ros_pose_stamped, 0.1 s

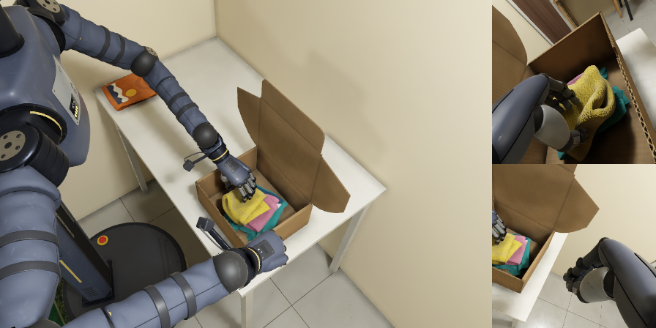R 477 -386 1084, 1 22 -97, 94 34 9, 0, tips 13 42 123, 22 49 125, 4 51 125, -13 51 121, -28 53 109. L 498 -90 861, 9 -13 -99, -58 80 -15, 41, tips 15 -19 124, 21 -74 125, 4 -74 125, -13 -74 122, -28 -74 110. Base. Camera 347 -730 1933, 16 56 -81, 96 -27 0
right_pose: {position: {x: 0.4768, y: -0.3859, z: 1.0838}, orientation: {x: -0.566, y: -0.817, z: -0.095, w: 0.060}}
right_gripper: {position: 0.0000}
right_thumb: {thumb_x: 0.0129, thumb_y: 0.0416, thumb_z: 0.1234}
right_index: {index_x: 0.0223, index_y: 0.0488, index_z: 0.1251}
right_middle: {middle_x: 0.0035, middle_y: 0.0507, middle_z: 0.1251}
right_ring: {ring_x: -0.0125, ring_y: 0.0505, ring_z: 0.1212}
right_little: {little_x: -0.0278, little_y: 0.0528, little_z: 0.1092}
left_pose: {position: {x: 0.4978, y: -0.0902, z: 0.8608}, orientation: {x: -0.309, y: 0.948, z: -0.073, w: 0.021}}
left_gripper: {position: 0.0408}
left_thumb: {thumb_x: 0.0148, thumb_y: -0.0186, thumb_z: 0.1243}
left_index: {index_x: 0.0212, index_y: -0.0745, index_z: 0.1254}
left_middle: {middle_x: 0.0038, middle_y: -0.0743, middle_z: 0.1252}
left_ring: {ring_x: -0.0132, ring_y: -0.0739, ring_z: 0.1222}
left_little: {little_x: -0.0280, little_y: -0.0743, little_z: 0.1099}
base: {forward: 0.0000, left: 0.0000, turn_left: 0.000}

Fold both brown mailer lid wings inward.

right_pose: {position: {x: 0.4768, y: -0.3859, z: 1.0838}, orientation: {x: -0.566, y: -0.817, z: -0.094, w: 0.061}}
right_thumb: {thumb_x: 0.0137, thumb_y: 0.0451, thumb_z: 0.1228}
right_index: {index_x: 0.0230, index_y: 0.0516, index_z: 0.1260}
right_middle: {middle_x: 0.0036, middle_y: 0.0497, middle_z: 0.1246}
right_ring: {ring_x: -0.0126, ring_y: 0.0498, ring_z: 0.1212}
left_pose: {position: {x: 0.4977, y: -0.0902, z: 0.8608}, orientation: {x: -0.308, y: 0.948, z: -0.072, w: 0.021}}
left_gripper: {position: 0.0426}
left_thumb: {thumb_x: 0.0147, thumb_y: -0.0176, thumb_z: 0.1244}
left_index: {index_x: 0.0213, index_y: -0.0762, index_z: 0.1251}
left_middle: {middle_x: 0.0038, middle_y: -0.0755, middle_z: 0.1252}
left_ring: {ring_x: -0.0123, ring_y: -0.0762, ring_z: 0.1211}
left_little: {little_x: -0.0272, little_y: -0.0775, little_z: 0.1094}
